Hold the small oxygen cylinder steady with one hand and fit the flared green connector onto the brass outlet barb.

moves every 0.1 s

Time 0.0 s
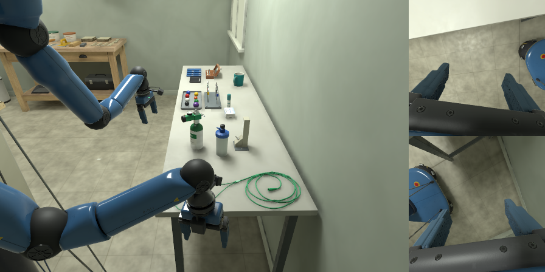C532 R500649358509600505596493472094e421605329 L430649538511599505467509406094e398608461

R500500500500500500474 L500500500500500500460
R499499499500495499500 L500498497501506500460
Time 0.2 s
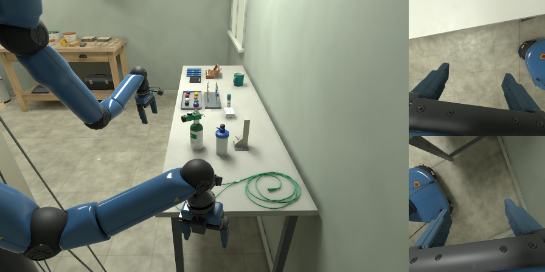C532 R501649358509599505596493473094e421604329 L430649538511599505466509406094e398608461

R499497497499486498500 L499494491502515500460
R498495495497477497500 L499491485504525500500
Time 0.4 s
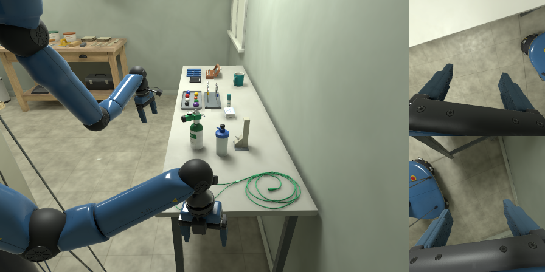C532 R500648357510599505599491486083e420605329 L430647536512599506453511412074e397609460

R497492493497471495500 L500489481505532499466
R497492492496465494500 L502488479507538499500
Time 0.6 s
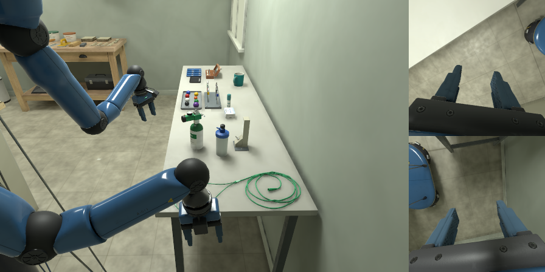C532 R500646355513599505599486510068e419606328 L431645531515599507432515429048e396611456

R497492492495462494500 L502487477509541500500
R497491492494461494500 L504487476511543501500
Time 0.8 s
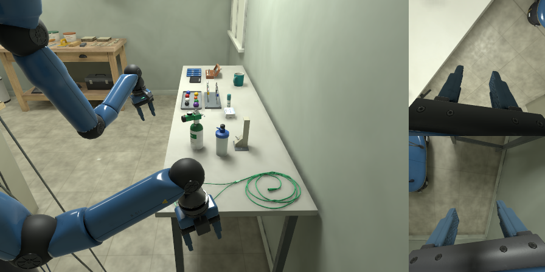C532 R499644354516599505590483540068e417607327 L431642526517598510413520455048e395613452

R497491492493460494500 L505488477512543501500
R497491492492460494500 L506489478513543501500
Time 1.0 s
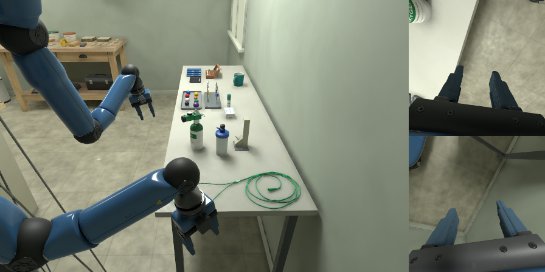C532 R498642352519598505573482566068e415609326 L432639521520597513403522489048e393615447

R497492492492461494500 L507489478513543502500
R497492492491461494500 L509490478512542503500
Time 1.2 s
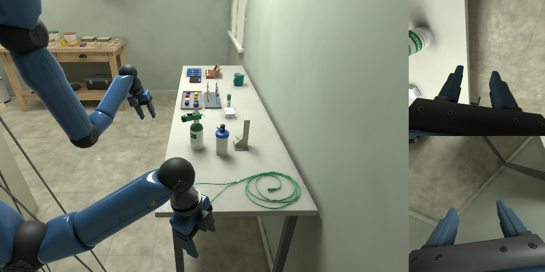C532 R498641350522597506549484586068e413610325 L434637516523596516405519523048e392616442

R497491492491460493500 L510490478512542503500
R497491492490460493500 L511491478513543504500
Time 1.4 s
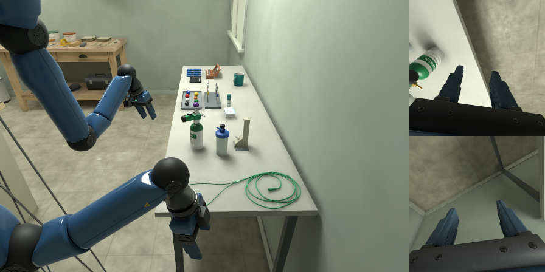C532 R497639348526596506520488597068e411611324 L436634511526595517417513554048e391617438

R497491492489461494500 L512491478513543505500
R497491492488462494500 L513492478513542505500
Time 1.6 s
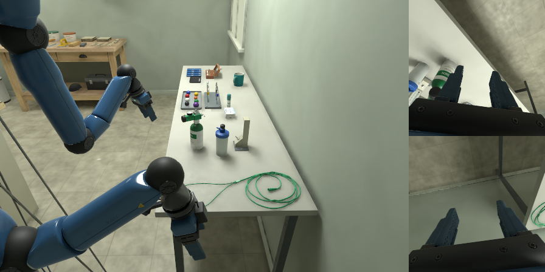C532 R496636347529596506490497599068e409611323 L439633506528594518438504579048e390618435

R497491492488462493500 L514493479513541505500
R497491492488461493500 L515494479514542505500
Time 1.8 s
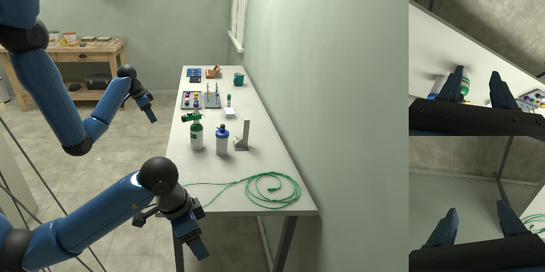C532 R496634345532594506462507592068e407612323 L442631501531593519466492594048e390618432

R496491492487461494500 L516493479514542506500
R497491492486462493500 L517494479514542506500
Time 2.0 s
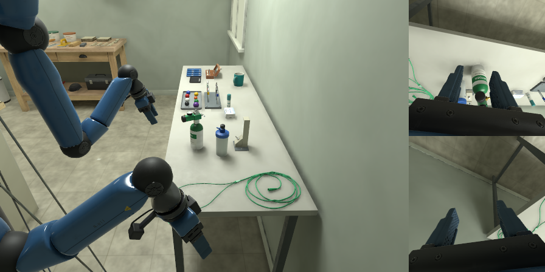C532 R495632343535593507437518576068e405613322 L446630497532593519498481598048e389618430

R497491492485463493500 L519495480514541506500
R497491492484463493500 L520496480514541507500
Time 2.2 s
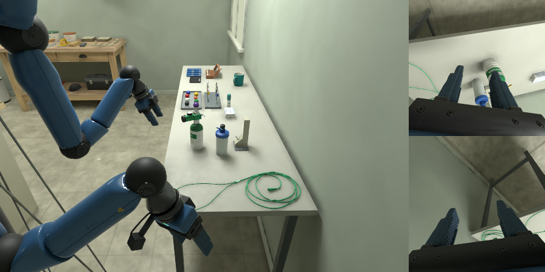C532 R494630341538592506420530552068e404614321 L450629492534592519529471591048e389618429

R497491492484463493500 L521496480515542507500
R497491492484463494500 L522496481516541506500
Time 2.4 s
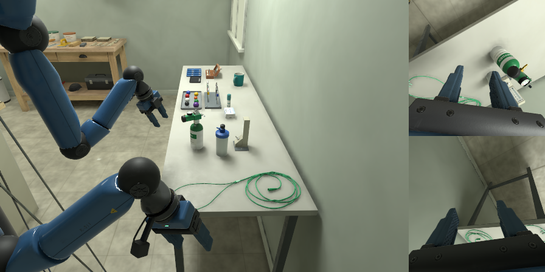C532 R493629339541591506411539524068e402614320 L455628488534592519558464573048e390618428

R497491492483463494500 L524497481516541505500
R497491492482463493500 L525497481517541505500
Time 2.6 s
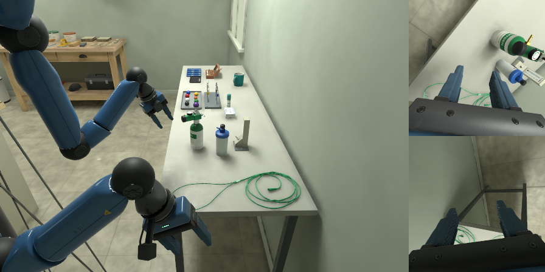C532 R493626338544590506411544492068e401615319 L461627483537591519579459546048e390618428

R497491492482464493500 L526498482518540505500
R496491492482464493500 L527499483519540505500
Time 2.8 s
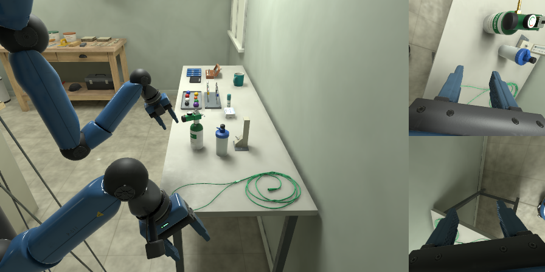C532 R492625336547588507419546462068e399615319 L466627479539590520590458514048e391618427

R497491492481465493500 L528499483519540506500
R497491493481467493500 L528499483519538506500
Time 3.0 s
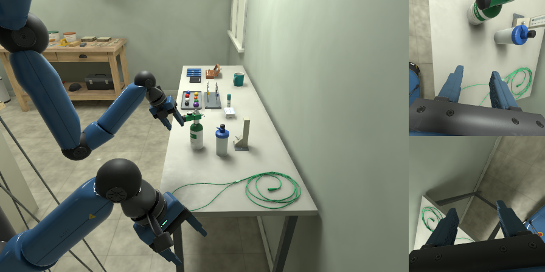C532 R491622334550586507435542436068e397616318 L473627476541589521591463480048e392618427

R497492493482469493500 L528500485518535505500
R498493494484473494500 L524500487515529505500
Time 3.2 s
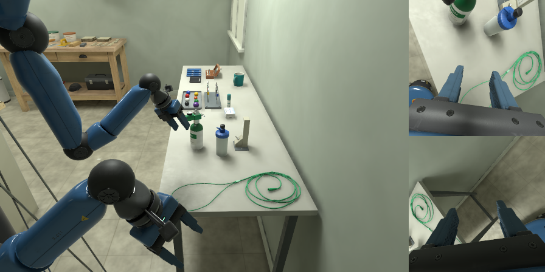C532 R491621333553585507454535418068e396616317 L479627472543587522584471453048e393618427

R498494495487479496500 L519500490512523504500
R498496497491487498500 L513500494508515502500
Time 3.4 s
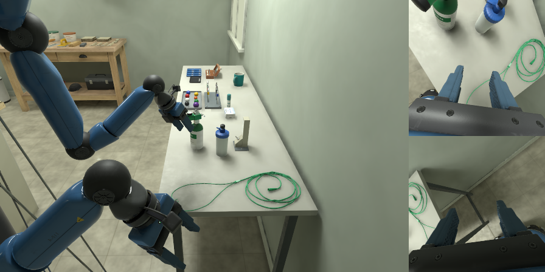C532 R490620332554584507467528410068e395617317 L483627470544587523576478439048e395618427

R499498499496494499500 L505500498
L500500499500501500500
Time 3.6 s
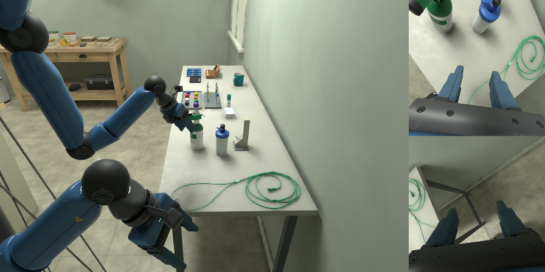C532 R490619332554584507470527408068e395617317 L483627470544587523574479437048e396618427

hold
R500500500 L500499500500500500500
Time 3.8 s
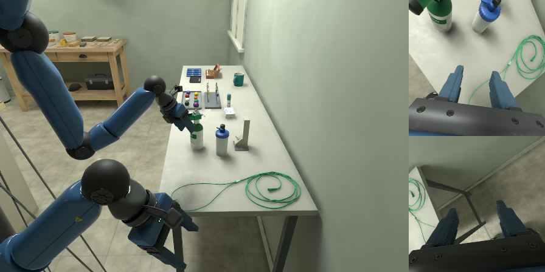C532 R490619332554584507470527408068e395617317 L483627470544587523574479437048e396618427

B500502497
B500507490
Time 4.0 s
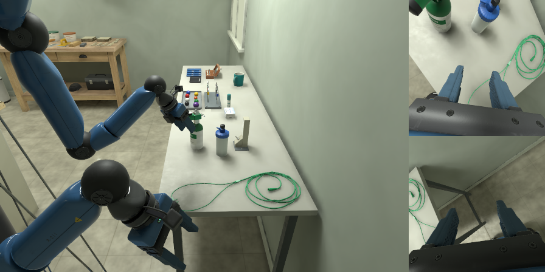C532 R490619331554584507469527409068e394617317 L484627469544587523574479436048e396618427

B499515480
B499522470
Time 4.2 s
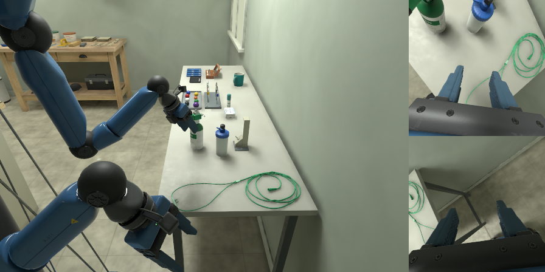C532 R489620329554584505466527410068e393617319 L488627468545587521571479433048e398618429

B499529461
B499535453
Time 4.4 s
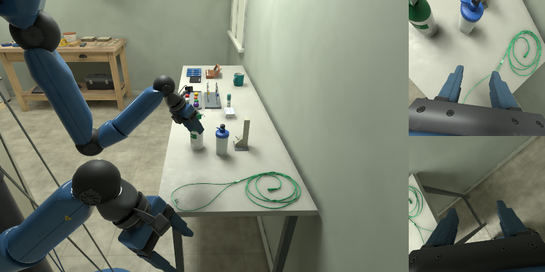C532 R486619329554584501460527412068e390617323 L494627467547587518567479429048e401618433

L500501502 B499541445
B499545439
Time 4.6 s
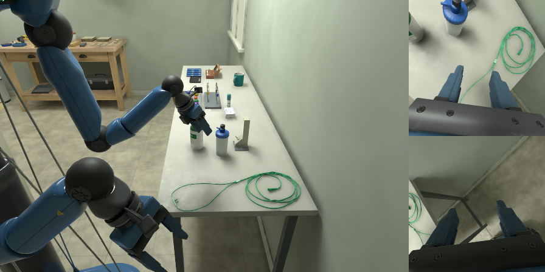C532 R483619327554584496452527416068e387617330 L503627464548587514560479423048e407618438

B500548434
B500551430
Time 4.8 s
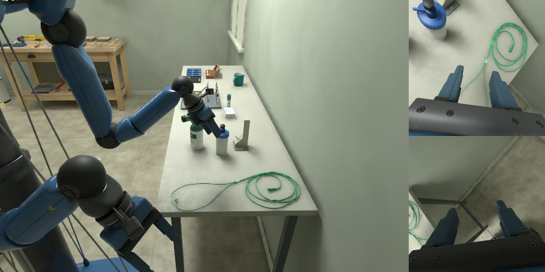C532 R478619325554584491444527422068e383617338 L513627460549587509552479417048e414618443

B500553428
B500554427
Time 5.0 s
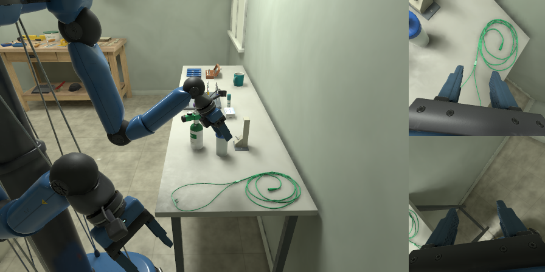C532 R473619324552584485435527429068e380617347 L523627454550587503542479412048e423618449

B500553427
B500551429
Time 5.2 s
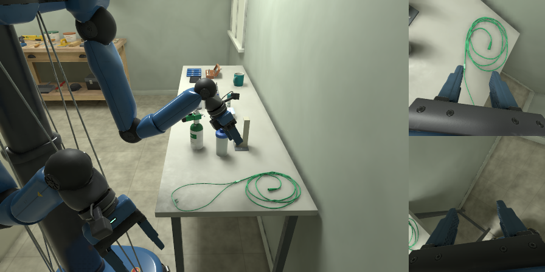C532 R468619324550584479428527436068e379617357 L532627447550587497532479408048e432618453

B500549432
B500546437
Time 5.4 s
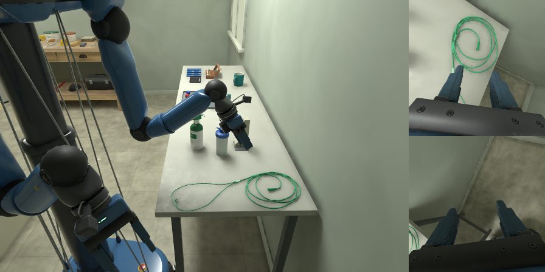C532 R464619323548584474422527444068e378617365 L540627439549587492523479405048e442618455

B499542443
B499536451
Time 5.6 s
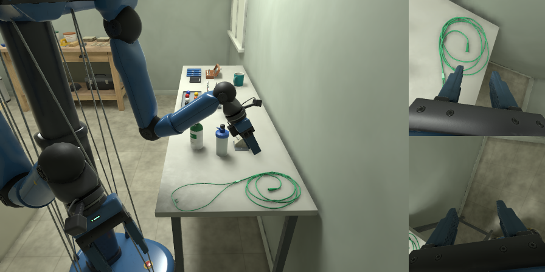C532 R460619323545584470417527451068e378617373 L546627432548587488514479403048e450618457

B499530459
B499524467
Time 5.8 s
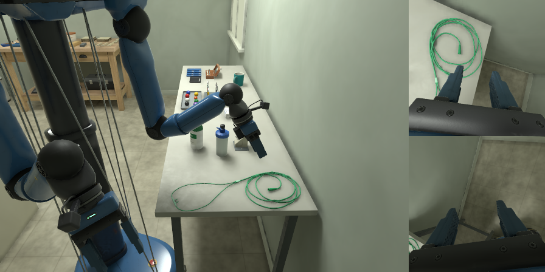C532 R458619324543584467414527456068e379617379 L550627428548587485509479403048e456618458

B499517476
B499509487
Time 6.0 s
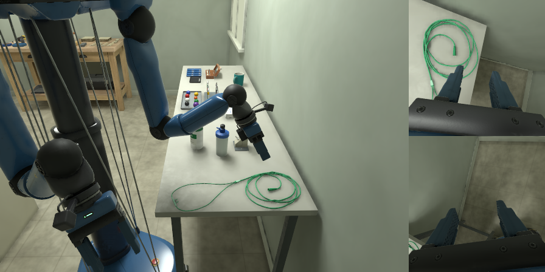C532 R457619324542584466413527459068e379617382 L551627425547587484506479402048e459618458

hold
hold
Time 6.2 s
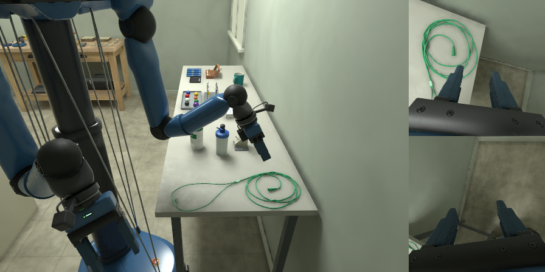C532 R456619324542584466413527459068e379617383 L551627425547587484505479402048e460618458

hold
hold
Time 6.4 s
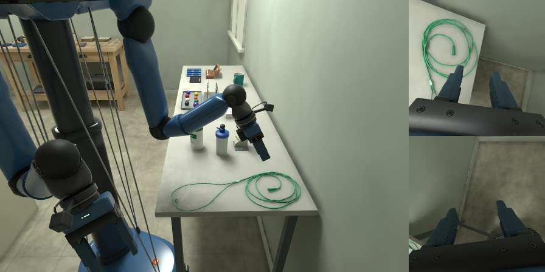C532 R456619323542584466413527459068e379617383 L551627424547587484505479402048e460618458

hold
L508511505500500504483
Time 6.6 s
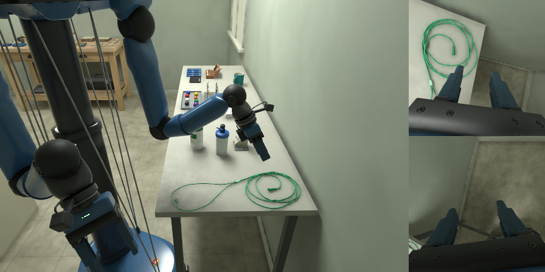C532 R456619324542584466413527459068e379617383 L551628425547587484505479402048e459618458

L515523509501499508500
L521534513502498511500
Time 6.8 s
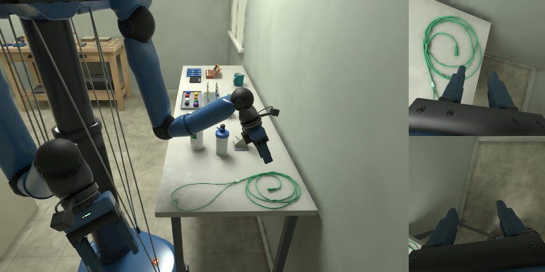C532 R456619324542584466413527459068e379617383 L555634427540590485508480402033e463617458

L524542515503498514500
L523545515503498516500
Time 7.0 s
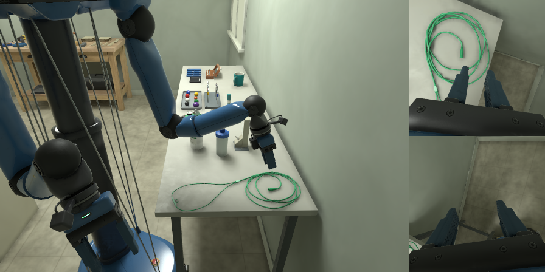C532 R456619324542584466413527459068e379617383 L561644430529595488512484402031e469616457

L520544514503498516500
L515541512503497516500
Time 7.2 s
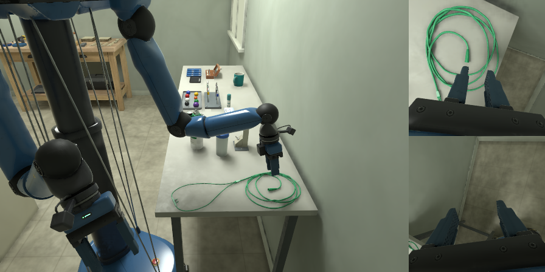C532 R456619324542584466413527459068e379617383 L565654433517598491515488402031e477614456

L511539510503497516500
L508538507503498516500
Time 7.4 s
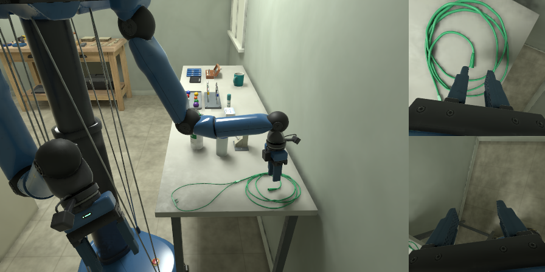C532 R456619324542584466413527459068e379617383 L567663435505600493519492402031e484610455

L504535505504498515500
L501527503503498512500
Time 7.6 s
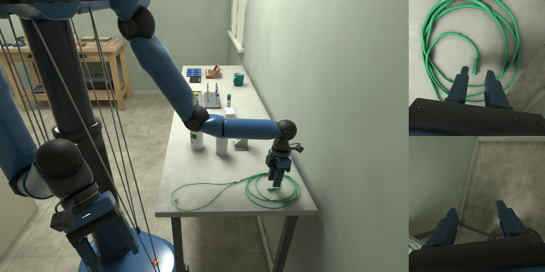C532 R456619324542584466413527459068e379617383 L568670436494600496521497402031e492606454

L499518502502498508500
L499509501502499504500
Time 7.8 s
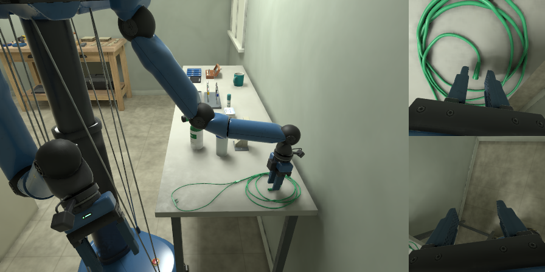C532 R456620324542584466413527459068e379617383 L568674437488599497522500402031e497603453

hold
L499499500
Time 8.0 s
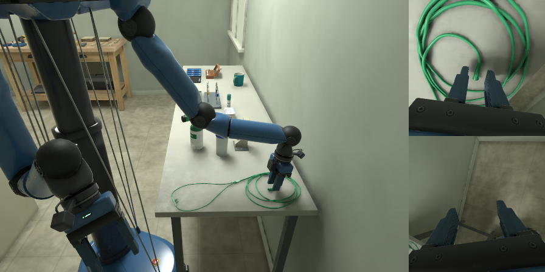C532 R456619324542584466413527459068e379617383 L568674437488599498522500402031e498603453

hold
hold
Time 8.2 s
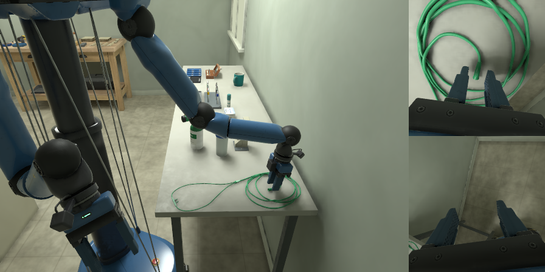C532 R456619324542584466413527459068e379617383 L568674437488599498522500402031e497603453

L499502500
L499505499
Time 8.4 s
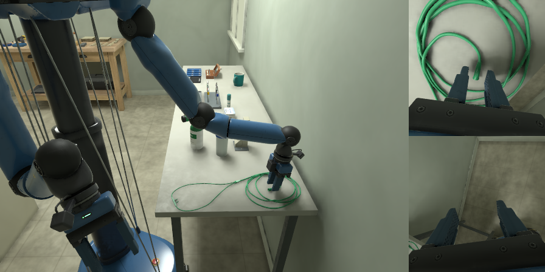C532 R456619324542584466413527459068e379617383 L568674437488599498522500402031e497603453

L498505499
L498504499499501500500
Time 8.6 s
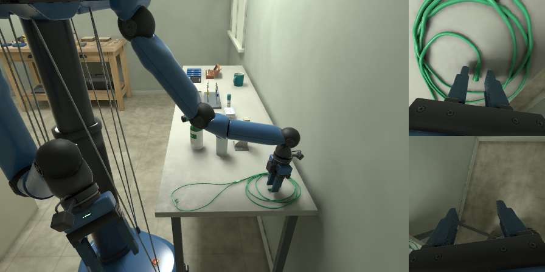C532 R456619324542584466413527459068e379617383 L567676436488599498522500402031e497603453

L498505500
L499505500
